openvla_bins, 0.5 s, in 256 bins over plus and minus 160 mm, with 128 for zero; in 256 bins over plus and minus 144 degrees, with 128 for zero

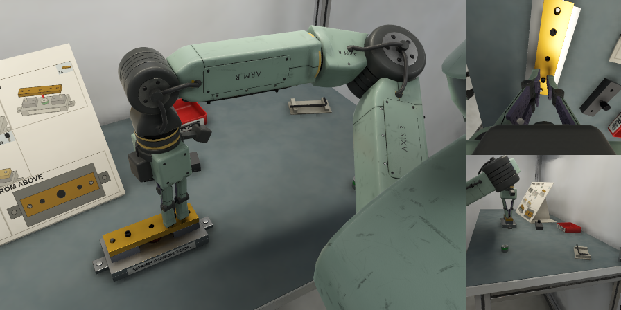R -103 91 701, 3 77 64, -61 -50 62, 11. Base. Camera 587, -2 -77 -64

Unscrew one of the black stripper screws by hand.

128 128 128 128 128 128 0 128 128 128
